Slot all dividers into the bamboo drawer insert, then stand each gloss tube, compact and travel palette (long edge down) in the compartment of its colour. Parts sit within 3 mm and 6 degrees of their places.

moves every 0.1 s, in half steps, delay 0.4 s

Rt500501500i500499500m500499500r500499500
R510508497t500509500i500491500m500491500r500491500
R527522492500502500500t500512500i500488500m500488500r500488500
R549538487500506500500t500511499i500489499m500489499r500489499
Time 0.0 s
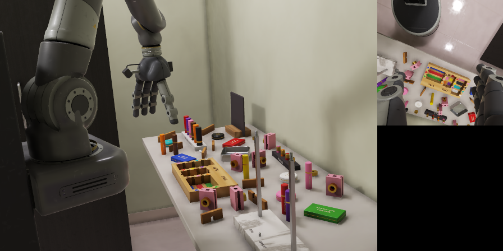C514 R472571598500600500444500583152t500408676i530590678m500590678r470590678e456450516

R567554482500506500500t500508499i500490499m500490499r500490499
R577562476502506500500t500507500i500490500m500490500r500490500
R580564475502508500500t500507500i500495500m500495500r500495500
R579564476500508500500t500507500i500496500m500496500r500496500
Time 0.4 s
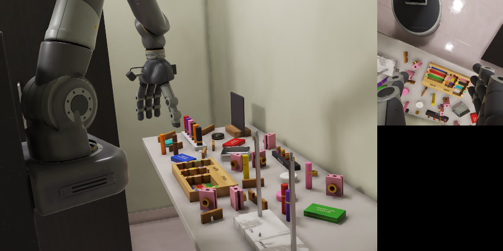C514 R476575597500600500445500584140t500417677i530580679m500580679r470580679e458450516

R581564479500506500500t500500501i500497500m500497500r500497500
R581564477502506500500t500511502i500490501m500490501r500490501
R580564475502508498500t500502499i500499500m500499500r500499500
R580564475502508498500t500506500i500497500m500497500r500497500
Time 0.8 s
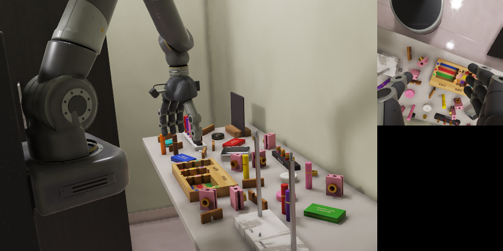C514 R493589591499600500450500587122t500425676i530571678m500571678r470571678e467455520

R579564478502508500500t500498498i500504499m500504499r500504499
R579564478500508500500i500503500m500503500r500503500
R579564476500508498500t500498499
R579564476502506498500
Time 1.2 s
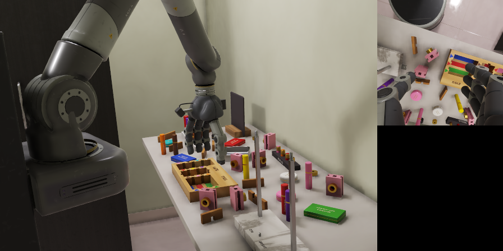C514 R511604586499600500455499589110t500431677i530565679m500565679r470565679e479463523

R579562476502506498500
R567554480502506498500
R547538487502504498500
R526520493
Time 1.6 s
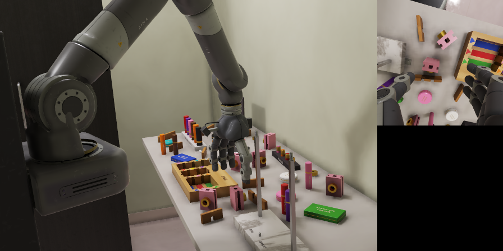C514 R529618581499600501461499592116t500430676i530569678m500569678r470569678e491474526

R510508497500502500500
hold
hold
hold
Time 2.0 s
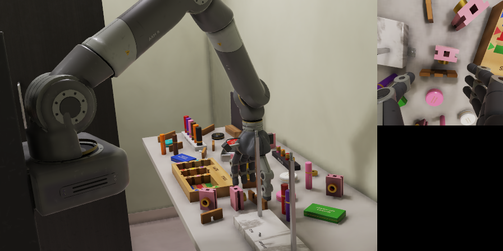C514 R542629577499600502464498593116t500429676i530569678m500569678r470569678e501485525

hold
R500512500500500498500
R500524500
R500530500
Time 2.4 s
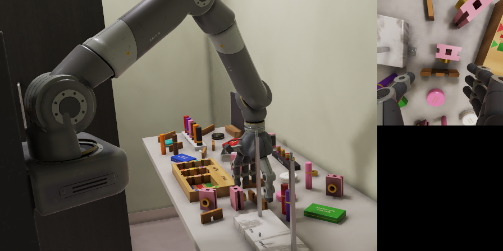C514 R543629577499600501465498593116t500429676i530569678m500569678r470569678e502486525

R502526500
R502514500
hold
hold
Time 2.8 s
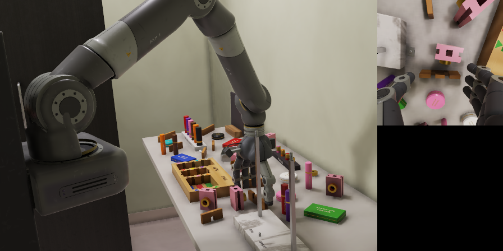C514 R542633577500600501465499594116t500429676i530569678m500569678r470569678e503487526

Rt500506500i500496500m500496500r500496500
Rt500512500i500489500m500489500r500489500
Ri500489500m500489500r500489500
Rt500501500i500501500m500501500r500501500
Rt500504500i500501500m500500501r500501500
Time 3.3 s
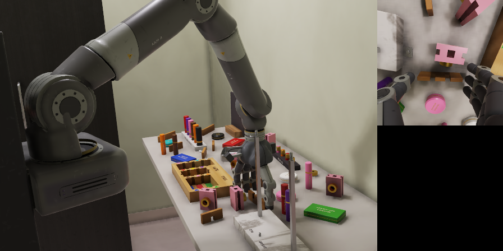C514 R543636577500600501465499593116t500429676i530569678m500569678r470569678e504490527

Rt500510500i500499500m500496500r500499500
Rt500515500i500493500m500492500r500493500
Rm500492500
Rt500512500i500493500m500488500r500493500
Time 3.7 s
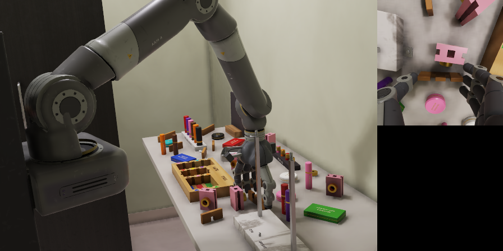C514 R543636577500600502465499593103t500437676i530561678m500563678r470561678e504490527

Ri500495500m500485500r500495500
Rt500511499i500496500m500484500r500496500
R500496500t500512499i500496500m500483500r500496500
R498478500m500484500
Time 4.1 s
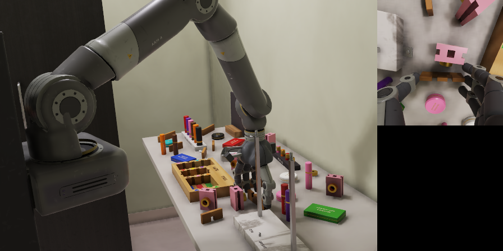C514 R543636577500600502465499593099t500443676i530557678m500565678r470557678e504490527

R496458504500496500500t500509500i500499500m500486501r500499500
R485442517500486500500t500506500i500502500m500488501r500502500
R474438533500476500500t500503500i500503500m500489501r500503500
R463458546500470500500t500502500i500504500m500490500r500504500
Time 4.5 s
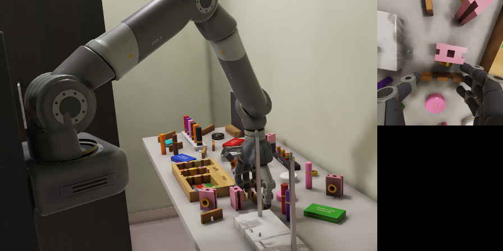C514 R543635577500600501465499593098t500444676i530552678m500565678r470552678e504490527

R459484550498466500500t500501500i500504500r500504500
R457498552498464502500m500491500
R457500552500462502500
R459498554500462500500t500506500i500499500m500490501r500499500
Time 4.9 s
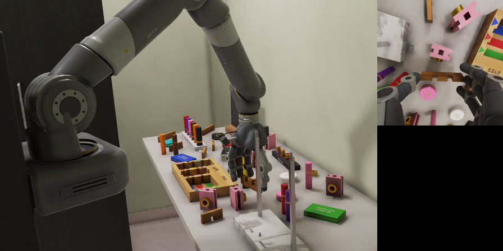C514 R539622582500600502452498588099t500443676i530553678m500565678r470553678e500482525

R459496552500464500500t500508500
R457498552500464500500t500509500i500498500m500489501r500498500
R459498552502464500500t500509500i500498500r500498500
R457498552502464500500t500509500
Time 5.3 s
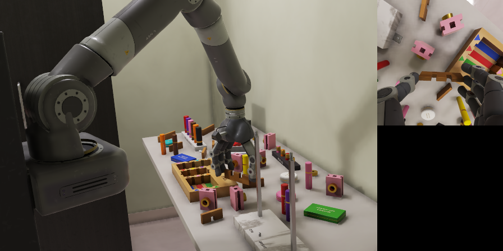C514 R529622594499600501429499571099t500440676i530556678m500563678r470556678e497483530

R459496552500464500500m500488500
R457498552500464500500t500508500m500490500
R459498552500464500500t500507500
R459498552500464500500i500501500r500501500
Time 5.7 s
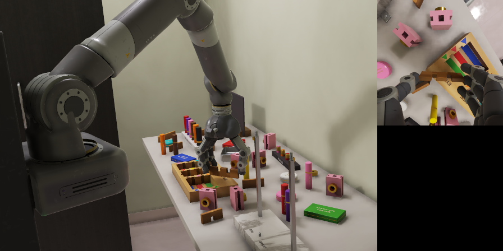C514 R520621606499600501412498548099t500441676i530554678m500563678r470554678e495486535

R457496552500462500500t500506500
R457496552500462500500t500505500m500491501
R459498552502464500500i500501500r500501500
R459500552502464500500
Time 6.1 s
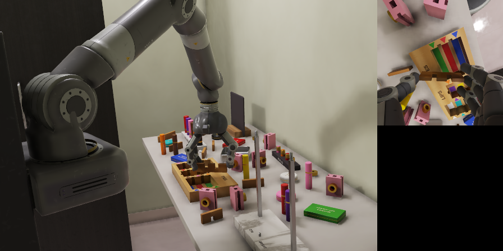C514 R511621616499600500403499525099t500441676i530554678m500564678r470554678e492490541

R461506546500468500500m500490500
R474520533500478500500t500506500m500489500
R487534515500488500500t500507500
R498526504
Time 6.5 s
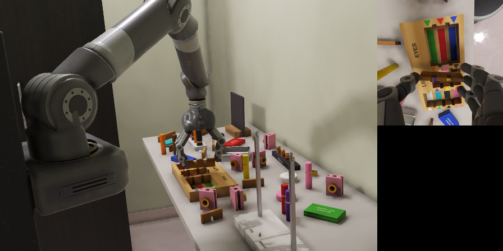C514 R501620629498600500400498492099t500441676i530554678m500564678r470554678e488495548

hold
hold
hold
R500500500502500498500
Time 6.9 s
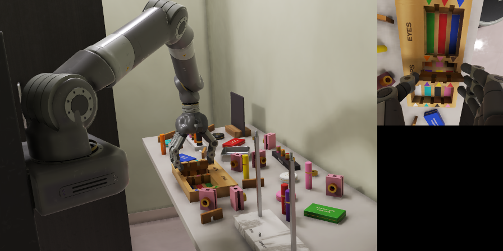C514 R496624635498600499403498477099t500441676i530554678m500563678r470554678e486502554

R502498500504500492500
R502496500507500486500
R502500500505502488500
R502508498
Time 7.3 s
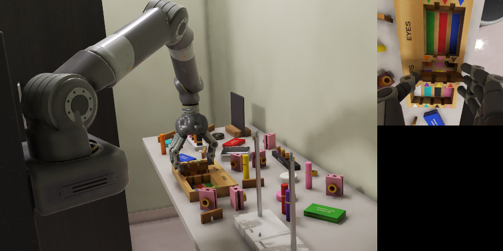C514 R496625635499600500403499477099t500441676i530554678m500563678r470554678e486502554

R500510500
R496506500
R496506498
R498510498500498502500
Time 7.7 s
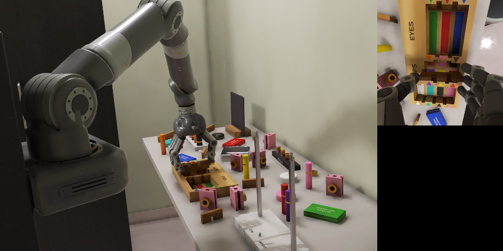C514 R496626635506600503403507478099t500441676i530554678m500563678r470555678e483499554

R502512500498498506500t500506500m500491501
R506512500497500510500
R506510502497502510500
Rm500490501
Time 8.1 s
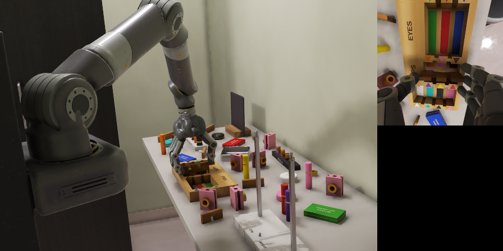C514 R496627635506600503403507478099t500441676i530554678m500563678r470555678e483499554

R500504500500500502500t500507500
Ri500499500m500489501r500499500
Rt500508500
Rt500505500m500493500
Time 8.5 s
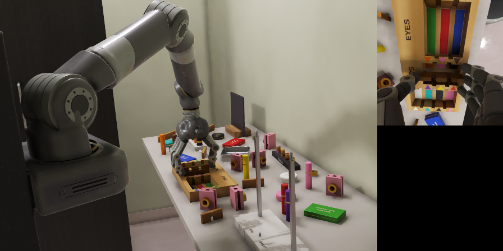C514 R497629636500600501402500478099t500441676i530554678m500563678r470555678e486504554

Rt500501500i500501500m500499500r500501500
Rt500499500i500502500m500501500r500502500
Rt500497500i500504500m500502500r500504500
Rt500496500i500505500m500504500r500505500
Rt500493500i500509500m500506500r500509500
Rt500488500i500513500m500510500r500513500
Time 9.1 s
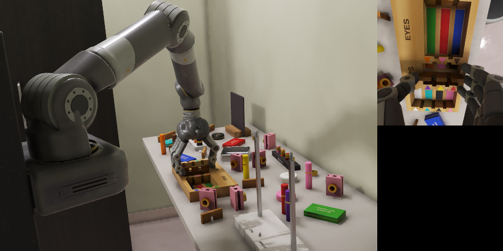C514 R497629636499600501403500478100t500441676i530554678m500564678r470554678e487504554

Rt500490500m500506500
Rm500501500
Rm500497500
Rt500499500
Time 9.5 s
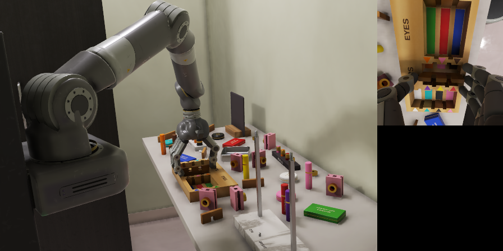C514 R497629636499600501403499478105t500438676i530558678m500566678r470558678e487504554

hold
hold
hold
R500484500
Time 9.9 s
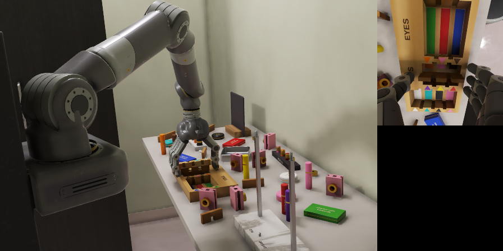C514 R497629636499600501403499478121t500428676i530570678m500572678r470570678e487504554

R500468500
R500464498
R502470498
R518482505500500498500
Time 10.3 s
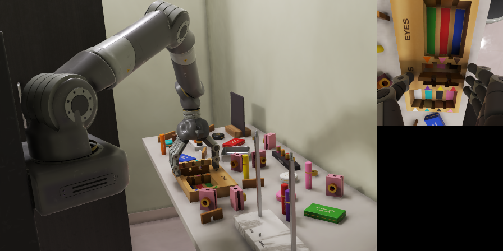C514 R497629636499600501403499478120t500428676i530570678m500571678r470570678e487504554

R535494510500500494500
R551502511500500492500
R561504516501500490500
R553510513501500490500
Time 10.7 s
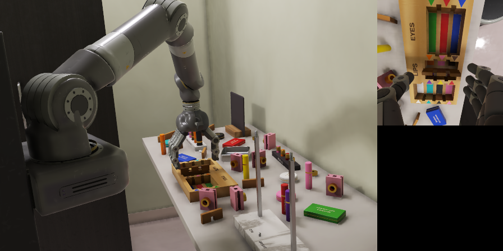C514 R497622636500600501403500478120t500427676i530570678m500571678r470570678e486500552

R536518508500500492500
R518524505
R506530500
R504530500m500494501
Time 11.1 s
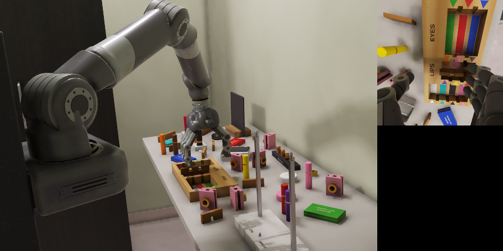C514 R509622639506600501403506478120t500427676i530570678m500571678r470570678e487503554

R504526498m500491502
R502518498m500490502
Rm500490503
Rm500489503
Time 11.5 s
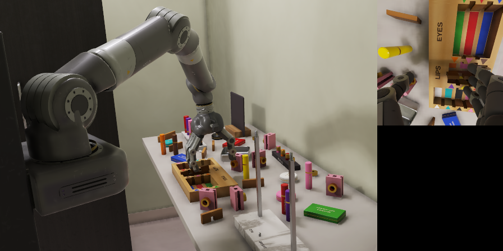C514 R512626640507600501403508477126t500427676i530570678m500577677r470570678e487508556

Rm500488503
Ri500501499m500487502
R504508500m500486502r500501499
R504512500m500486502
R506514500m500485502
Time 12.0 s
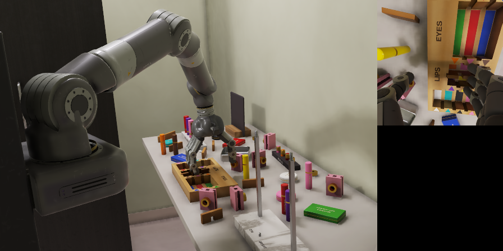C514 R512629639506600501403507477124t500427676i530570678m500575677r470570678e487510556

R506514500m500485502
Ri500500501m500484503
Rm500483503
Rr500502501
R506514500m500482502r500501501
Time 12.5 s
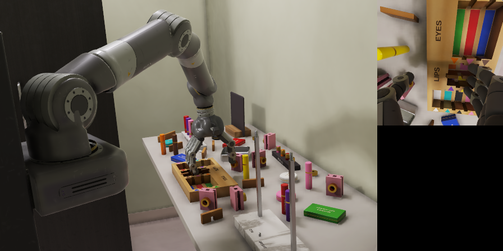C514 R512629639506600501403506477124t500427676i530570677m500574677r470570678e487510556

R506518500m500482502
R506520500m500481502r500499500
Rm500480502
R508520500
Ri500502500m500479502
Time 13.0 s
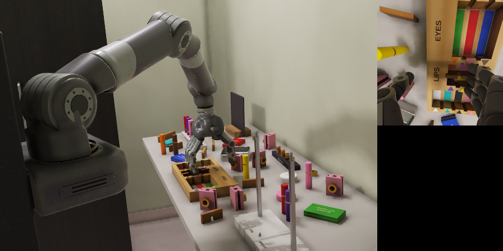C514 R512629639505600501403505477123t500427676i530570678m500574678r470571678e488511556

R508520498
Rm500478502
R508520500503500490500
R508524500m500478502r500499501
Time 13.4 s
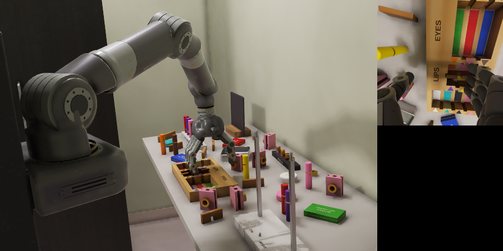C514 R512629639504600501403504477122t500427676i530569678m500573678r470571678e488511556

R508526500m500477502
Ri500503501
R508526498m500476502
R506526498i500504501
Ri500505500r500501500
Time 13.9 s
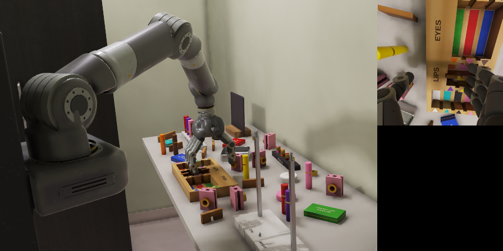C514 R512629640504600501403504477122t500427676i530569678m500573678r470570678e488512556

Ri500506500
Ri500507500m500478501r500502500
Ri500508500r500503500
Ri500509500
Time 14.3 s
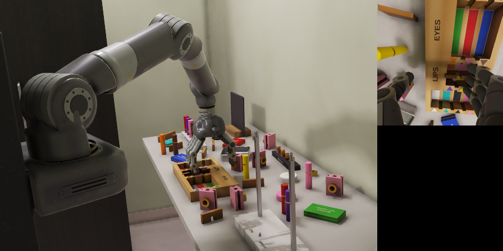C514 R512629640503600501403503477120t500427676i530568678m500571678r470568679e488512556

Ri500510499m500480501
Ri500511499m500481501
Ri500512499r500502499
Rm500483502r500503500
